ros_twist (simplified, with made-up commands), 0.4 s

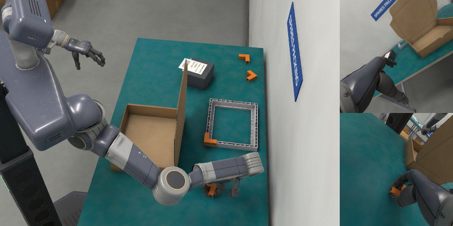R 410 -440 16, -1 0 -100, -51 86 0, 14, tips 15 31 124, 24 60 125, 6 61 125, -10 40 62, -21 39 56. L 352 299 157, 22 -22 -95, -67 67 -31, 96, tips 15 12 123, 23 -106 124, 6 -106 125, -10 -40 66, -22 -39 60. Base. Camera -198 -977 1295, 42 54 -73, 79 -61 0

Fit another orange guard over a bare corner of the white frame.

right_twist: {linear: {x: 0.000, y: 0.000, z: 0.003}, angular: {x: 0.00, y: 0.00, z: 0.00}}
right_gripper: {position: 0.000}
right_thumb: {thumb_x: 0.000, thumb_y: 0.000, thumb_z: 0.000}
right_index: {index_x: 0.000, index_y: 0.000, index_z: 0.000}
right_middle: {middle_x: 0.000, middle_y: 0.000, middle_z: 0.000}
right_ring: {ring_x: 0.000, ring_y: 0.000, ring_z: -0.006}
right_little: {little_x: -0.001, little_y: 0.000, little_z: -0.003}
left_twist: {linear: {x: 0.000, y: 0.000, z: 0.000}, angular: {x: 0.00, y: 0.00, z: 0.00}}
left_gripper: {position: 0.096}
left_thumb: {thumb_x: 0.000, thumb_y: 0.000, thumb_z: 0.000}
left_index: {index_x: 0.000, index_y: 0.000, index_z: 0.000}
left_middle: {middle_x: 0.000, middle_y: 0.000, middle_z: 0.000}
left_ring: {ring_x: 0.000, ring_y: 0.000, ring_z: 0.000}
left_little: {little_x: 0.000, little_y: 0.000, little_z: 0.000}
cmd_vel: {linear: {x: 0.000, y: 0.000}, angular: {z: 0.000}}
